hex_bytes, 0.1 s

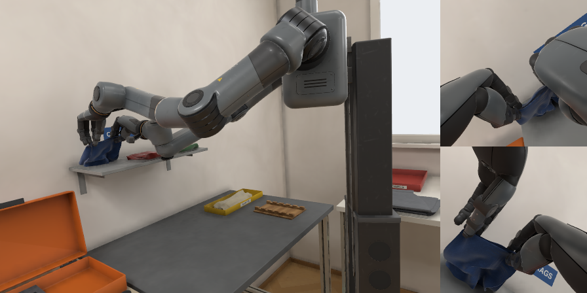R -384 79 1075, -67 55 49, -43 -83 34, 0, tips 17 38 123, 24 55 126, 6 54 125, -13 48 121. L -435 78 1007, -26 92 28, 72 38 -58, 0, tips 15 -37 124, 24 -51 125, 6 -52 125, -13 -48 121. Base. Camera 502, -1 13 99, 100 8 0

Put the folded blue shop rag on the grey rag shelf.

8077E97F17F97FB7F4FFF8008008008008008008008008008008008007FD81880A800800800FFF800800800800800800800800800800800800800800800
